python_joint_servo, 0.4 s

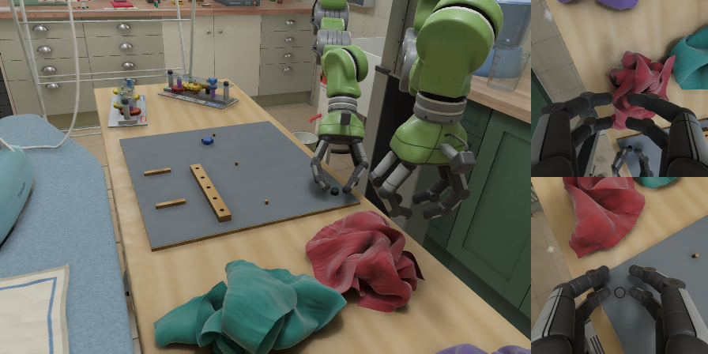R joints -63 -15 75 42 21 -78 114, 350 310 37, 28 50 -82, 87 -49 0, 27, tips 18 -22 147, 18 21 147, -18 22 147, -18 -22 147. L joints 49 -4 84 38 109 160 -138, 378 535 124, 0 0 -100, 95 -32 0, 17, tips 18 16 131, 18 -16 131, -18 -16 130, -18 16 130. Torso joints 705. Base. Camera 787 893 454, -37 -79 -49, -91 40 4
right.servo_j([-1.091, -0.259, 1.309, 0.724, 0.364, -1.365, 1.990])
right.gripper.move(0.027)
right.move_thumb(0.018, -0.022, 0.147)
right.move_index(0.018, 0.021, 0.147)
right.move_middle(-0.018, 0.022, 0.147)
right.move_ring(-0.018, -0.022, 0.147)
left.servo_j([0.847, -0.076, 1.465, 0.661, 1.906, 2.796, -2.407])
left.gripper.move(0.017)
left.move_thumb(0.018, 0.016, 0.131)
left.move_index(0.018, -0.016, 0.131)
left.move_middle(-0.018, -0.016, 0.130)
left.move_ring(-0.018, 0.016, 0.130)
torso.move(0.705)
base.move(0.000, 0.000, 0.000)

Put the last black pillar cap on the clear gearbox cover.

right.servo_j([-1.092, -0.258, 1.306, 0.724, 0.362, -1.361, 1.989])
right.gripper.move(0.016)
right.move_thumb(0.018, -0.016, 0.147)
right.move_index(0.018, 0.016, 0.147)
right.move_middle(-0.018, 0.016, 0.147)
right.move_ring(-0.018, -0.016, 0.147)
